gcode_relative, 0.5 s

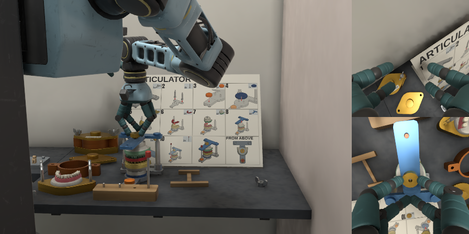R 381 121 137, 3 2 -100, -43 90 0, 20, tips 19 -18 130, 19 18 130, -19 6 126, -19 -6 126. L 512 319 270, 60 12 -79, 5 -99 -11, 49, tips 18 33 116, 19 -33 116, -19 -32 116, -19 32 116. Base. Camera -428 -743 398, 73 65 -19, 66 -75 -1

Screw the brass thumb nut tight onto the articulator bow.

T1 G91 G1 X-4.6 Y-17.3 Z0.7 A-0.2 B-0.1 C-58.6 S5.6
T2 G91 G1 X0.0 Y0.0 Z0.0 A0.0 B0.0 C0.0 S49.3
